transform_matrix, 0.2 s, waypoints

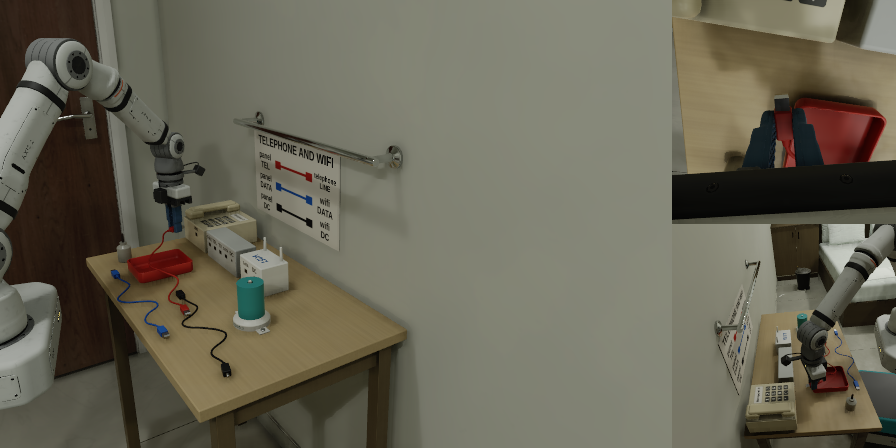R 450 406 86, 0 -1 -100, 47 -88 1, 14. Base. Camera 327 -1073 598, 35 88 -33, 93 -37 1
matrix: 0.885 0.466 -0.002 0.450 0.466 -0.885 -0.010 0.406 -0.006 0.008 -1.000 0.086; gripper: 0.014
base: 0.000 0.000 0.000

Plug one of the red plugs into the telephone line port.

matrix: 0.965 0.263 -0.002 0.464 0.263 -0.965 -0.001 0.435 -0.002 0.000 -1.000 0.054; gripper: 0.000
